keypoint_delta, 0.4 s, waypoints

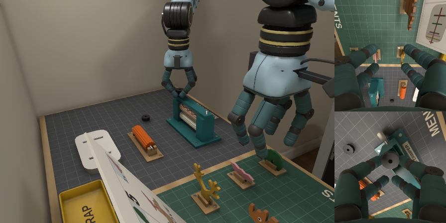R 27 300 704, 0 100 0, 99 0 -14, 21, tips 18 -18 131, 19 19 131, -19 10 128, -19 -10 128. L 146 216 320, 1 100 0, -89 0 -46, 40, tips 19 28 131, 19 -28 131, -19 -28 131, -19 28 131. Base. Camera 411, -1 46 89, 100 3 0

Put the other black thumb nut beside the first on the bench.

R518495507524501474476501526t500508498i500490496m500500500r500501500 L500500500t500500500i500500500m500500500r500500500 B500500500
